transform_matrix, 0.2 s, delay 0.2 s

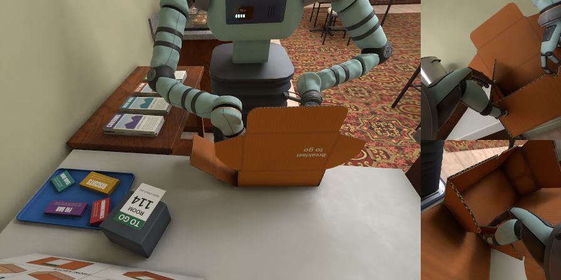R 440 -45 807, 15 -30 -94, 4 95 -30, 18, tips 12 35 104, 17 46 105, 4 84 106. L 349 164 867, 60 -19 -78, -80 -15 -58, 60, tips 15 -3 105, 16 -76 105, 3 -76 105. Base. Camera 894 -72 1324, -75 -9 -66, -7 100 -6
right matrix: -0.988 0.042 0.151 0.440 -0.005 0.954 -0.300 -0.045 -0.157 -0.297 -0.942 0.807; gripper: 0.018; thumb: 0.012 0.035 0.104; index: 0.017 0.046 0.105; middle: 0.004 0.084 0.106
left matrix: 0.004 -0.798 0.602 0.349 -0.971 -0.147 -0.189 0.164 0.240 -0.584 -0.775 0.867; gripper: 0.060; thumb: 0.015 -0.003 0.105; index: 0.016 -0.076 0.105; middle: 0.003 -0.076 0.105
base: 0.000 0.000 0.000

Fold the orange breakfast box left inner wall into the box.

right matrix: -0.990 0.030 0.139 0.440 -0.017 0.945 -0.327 -0.048 -0.142 -0.326 -0.935 0.798; gripper: 0.003; thumb: 0.012 0.051 0.097; index: 0.017 0.037 0.101; middle: 0.007 0.091 0.106
left matrix: -0.125 -0.906 0.404 0.357 -0.987 0.070 -0.148 0.155 0.105 -0.417 -0.903 0.860; gripper: 0.046; thumb: 0.013 -0.007 0.105; index: 0.019 -0.075 0.105; middle: 0.004 -0.076 0.105
